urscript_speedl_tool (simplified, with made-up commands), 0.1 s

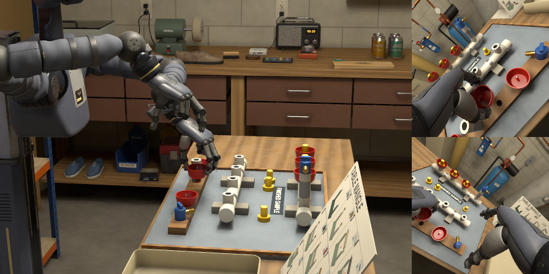R -74 471 1599, 0 100 0, 100 0 -9, 96, tips 15 -12 123, 24 105 124, 6 106 125, -10 40 67, -21 39 60. L -29 639 1759, 0 100 0, -91 0 42, 49, tips 15 -15 124, 24 -79 125, 6 -79 125, -10 -40 63, -21 -39 57. Camera 1600, 0 30 95, 100 1 0

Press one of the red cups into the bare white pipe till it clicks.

right: speedl(in_tool([0.000, 0.000, 0.000, 0.00, 0.00, 0.00]), a=5)
right: rq_move(0)
right: set_thumb([0.000, 0.000, 0.000])
right: set_index([0.000, 0.000, 0.000])
right: set_middle([0.000, 0.000, 0.000])
right: set_ring([0.000, 0.000, 0.000])
right: set_little([0.000, 0.000, 0.000])
left: speedl(in_tool([-0.128, -0.111, -0.104, 0.00, 0.00, 0.00]), a=5)
left: rq_move(165)
left: set_thumb([0.000, 0.000, 0.000])
left: set_index([0.000, 0.000, 0.000])
left: set_middle([0.000, 0.000, 0.000])
left: set_ring([0.000, 0.000, 0.000])
left: set_little([0.000, 0.000, 0.000])
